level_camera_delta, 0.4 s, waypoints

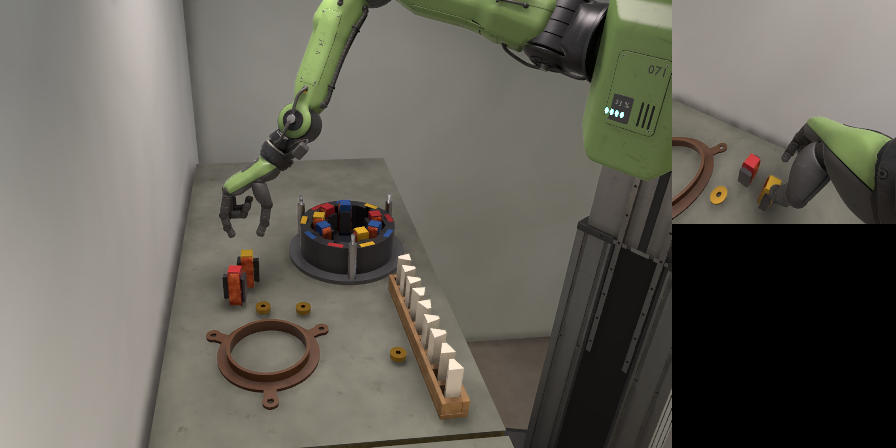R -156 599 997, 2 97 -24, -100 0 -9, 22, tips 15 21 124, 15 73 125, 6 43 74, -10 40 66. Base. Camera 725, 1 50 86, 100 -2 0

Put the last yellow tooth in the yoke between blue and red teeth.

R500520500500499499501t500500500m500500499r500500500 B500500500
